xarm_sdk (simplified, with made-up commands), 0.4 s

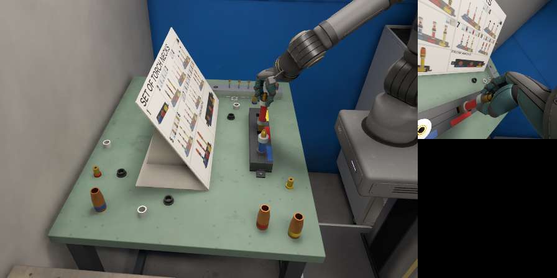R 418 -7 150, 1 0 -100, 50 -87 0, 18, tips 12 24 104, 19 54 105, 5 56 105. Base. Camera 514 737 627, 6 -76 -64, -100 -7 0
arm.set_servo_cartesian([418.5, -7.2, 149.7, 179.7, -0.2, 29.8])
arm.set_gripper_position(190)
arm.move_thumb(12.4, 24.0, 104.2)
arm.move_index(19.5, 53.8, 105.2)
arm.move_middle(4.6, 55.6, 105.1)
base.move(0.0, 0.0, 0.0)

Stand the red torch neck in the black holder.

arm.set_servo_cartesian([418.0, -7.1, 147.4, 179.9, -0.2, 29.8])
arm.set_gripper_position(32)
arm.move_thumb(13.4, 40.6, 98.8)
arm.move_index(18.3, 45.4, 102.4)
arm.move_middle(4.6, 47.2, 102.1)
base.move(0.0, -0.2, 0.0)
